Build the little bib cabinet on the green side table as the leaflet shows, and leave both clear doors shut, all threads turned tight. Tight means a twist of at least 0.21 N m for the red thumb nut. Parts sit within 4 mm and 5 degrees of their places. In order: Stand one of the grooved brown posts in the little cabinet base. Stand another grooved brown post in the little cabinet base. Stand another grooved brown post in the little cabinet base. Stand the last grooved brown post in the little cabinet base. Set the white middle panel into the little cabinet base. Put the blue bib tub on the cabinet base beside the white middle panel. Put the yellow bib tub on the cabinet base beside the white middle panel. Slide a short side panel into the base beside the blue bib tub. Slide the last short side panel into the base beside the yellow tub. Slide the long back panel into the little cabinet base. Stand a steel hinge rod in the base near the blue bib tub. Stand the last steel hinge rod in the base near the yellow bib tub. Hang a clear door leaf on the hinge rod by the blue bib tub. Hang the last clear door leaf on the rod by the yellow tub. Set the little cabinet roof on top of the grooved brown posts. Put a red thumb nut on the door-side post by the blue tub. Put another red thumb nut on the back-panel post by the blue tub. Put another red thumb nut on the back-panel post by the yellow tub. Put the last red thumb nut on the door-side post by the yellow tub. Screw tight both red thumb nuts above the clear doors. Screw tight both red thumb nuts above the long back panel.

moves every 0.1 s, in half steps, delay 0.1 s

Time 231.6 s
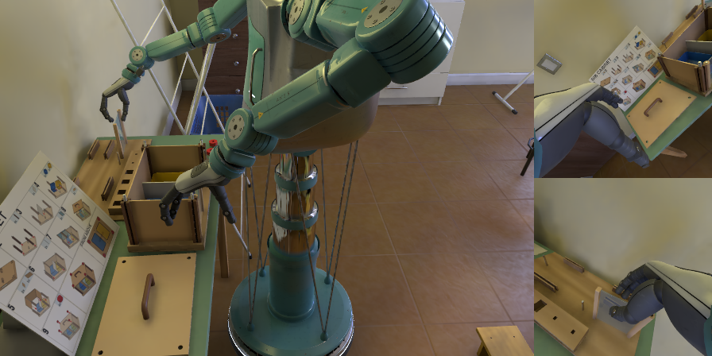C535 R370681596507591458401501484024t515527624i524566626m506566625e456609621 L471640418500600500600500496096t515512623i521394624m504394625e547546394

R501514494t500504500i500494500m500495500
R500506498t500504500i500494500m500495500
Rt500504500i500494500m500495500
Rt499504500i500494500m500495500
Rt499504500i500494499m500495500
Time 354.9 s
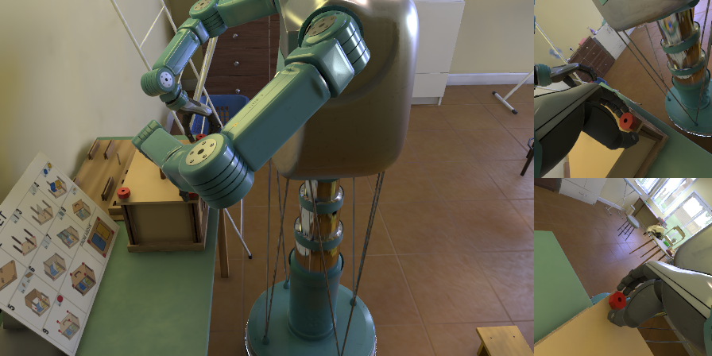C535 R451668544500600500586500551040t515519624i523575625m506575625e458593587 L454668477500600499483499402039t515481624i524426625m507427625e485601397

R500500500502466500500t500506499i500497499m500497499 L502498502502466500500t500495500i500503500m500502500e525510486
Rt500498500i500499500m500499500 Lt500502500i500499500m500499500
Lt500501500i501500500
L498500500500500500500i500499500
L500502500
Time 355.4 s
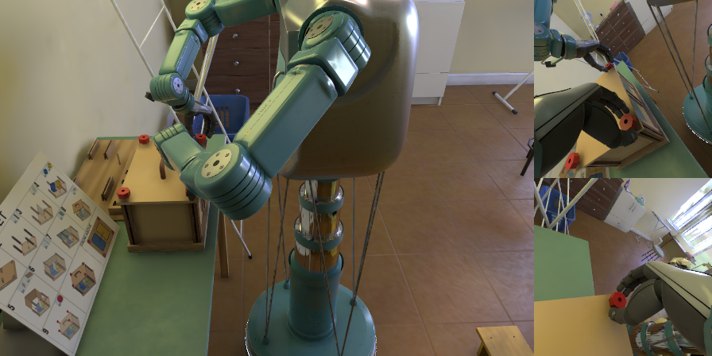C535 R451668544500600500565500576035t515522624i523572625m506572625e456591583 L455667477500600500515500401035t515478624i524427625m507428625e491602393

L502504500
R500500500500502500500t500504500i500496500m500495500 L502504500500502500500t500496500i500504500m500504500
R500500500500506500500 L502502500500506500500
Rt500504500i500496500m500495500 L500500502500506500500i500504500m500504500
Rt500503500i500496500m500496500 Lt500497500i500504500m500504500
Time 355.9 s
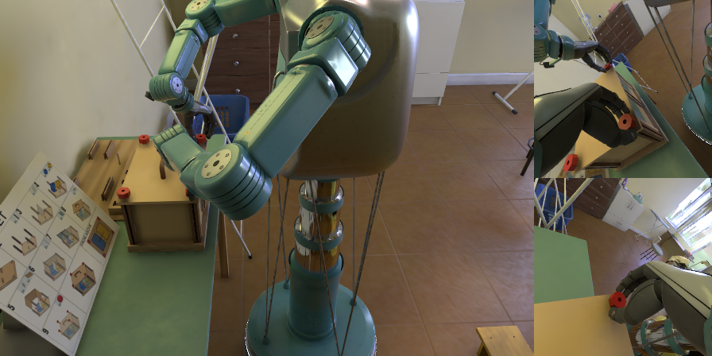C535 R451668544500600500568500574028t515525624i523568625m506568625e456592583 L455668477500600500512500401029t515475624i524431625m507431625e491602393

Rt500503500 L500500500t500497500i500504500m500504500
Ri500499500m500499500 Lt500501500i500499500m500499500
R500500500498524500500t500507498i500498499m500498499 L500502498500524500500t500495499i500501499m500501499
R500502500498564500500t501512497i499495499m500495498 L500502498500562500500t501490498i499503499m500504499
R500502500500592500500 L500500502500590500500t501488497i499505499m499506498
